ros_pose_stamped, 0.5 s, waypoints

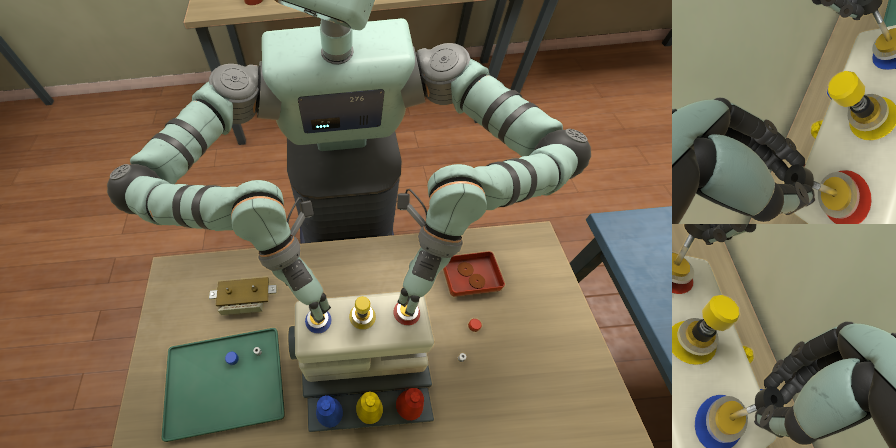R 566 -87 277, 3 0 -100, 86 50 3, 12, tips 12 27 105, 20 52 105, 5 52 105. L 567 83 277, 0 0 -100, -86 50 0, 12, tips 13 -26 105, 20 -50 106, 5 -51 105. Base. Camera 817 -31 903, -55 -1 -83, 7 100 -6
right_pose: {position: {x: 0.5663, y: -0.0867, z: 0.2771}, orientation: {x: 0.499, y: 0.866, z: 0.008, w: 0.012}}
right_gripper: {position: 0.0122}
right_thumb: {thumb_x: 0.0125, thumb_y: 0.0274, thumb_z: 0.1045}
right_index: {index_x: 0.0203, index_y: 0.0525, index_z: 0.1053}
right_middle: {middle_x: 0.0050, middle_y: 0.0518, middle_z: 0.1054}
left_pose: {position: {x: 0.5671, y: 0.0834, z: 0.2765}, orientation: {x: 0.498, y: -0.867, z: -0.001, w: 0.001}}
left_gripper: {position: 0.0123}
left_thumb: {thumb_x: 0.0127, thumb_y: -0.0259, thumb_z: 0.1048}
left_index: {index_x: 0.0199, index_y: -0.0505, index_z: 0.1056}
left_middle: {middle_x: 0.0048, middle_y: -0.0511, middle_z: 0.1051}
base: {forward: 0.0000, left: 0.0000, turn_left: 0.000}

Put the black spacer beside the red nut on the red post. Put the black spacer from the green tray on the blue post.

right_pose: {position: {x: 0.5655, y: -0.0867, z: 0.2699}, orientation: {x: 0.499, y: 0.866, z: 0.009, w: 0.014}}
right_gripper: {position: 0.0000}
right_thumb: {thumb_x: 0.0134, thumb_y: 0.0353, thumb_z: 0.1025}
right_index: {index_x: 0.0199, index_y: 0.0488, index_z: 0.1042}
right_middle: {middle_x: 0.0049, middle_y: 0.0487, middle_z: 0.1042}
left_pose: {position: {x: 0.5675, y: 0.0834, z: 0.2699}, orientation: {x: 0.498, y: -0.867, z: -0.001, w: 0.001}}
left_gripper: {position: 0.0000}
left_thumb: {thumb_x: 0.0137, thumb_y: -0.0329, thumb_z: 0.1031}
left_index: {index_x: 0.0189, index_y: -0.0453, index_z: 0.1039}
left_middle: {middle_x: 0.0052, middle_y: -0.0490, middle_z: 0.1042}
base: {forward: 0.0000, left: 0.0001, turn_left: 0.000}
